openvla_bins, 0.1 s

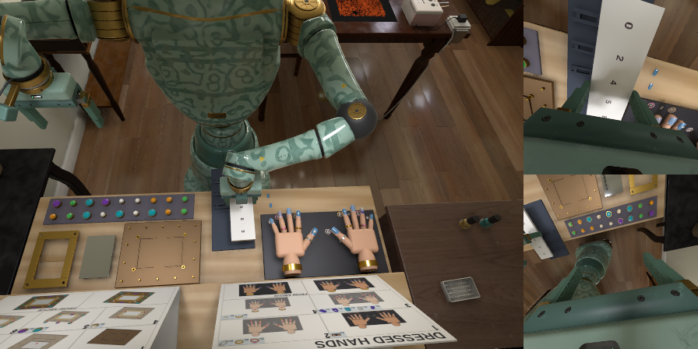R -418 -115 649, -4 46 89, -100 3 -7, 110. L -63 79 903, -5 47 88, 99 -5 9, 70. Base. Camera 1682, 5 -47 -88

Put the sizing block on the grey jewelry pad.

128 128 128 128 128 128 255 128 132 133 128 128 128 143 128 128 128
